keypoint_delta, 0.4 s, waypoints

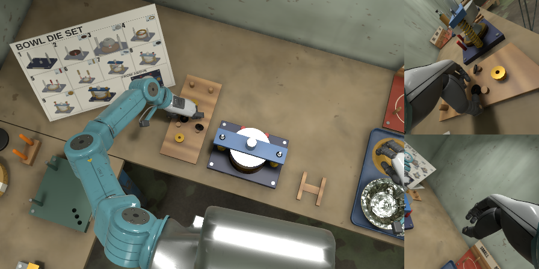R 435 1177 275, -17 86 48, -25 -51 83, 19, tips 15 30 125, 23 64 125, 6 64 125. L -71 1471 479, 1 100 1, -100 1 5, 24, tips 16 -19 107, 17 -74 108, 6 -44 74. Base. Camera 1489, -1 96 28, 100 1 0

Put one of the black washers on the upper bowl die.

R500500500501502496499498504t501499499i500500500m500499500 L500512501494500500503500499t500501500i500500500m500500499 B500500500
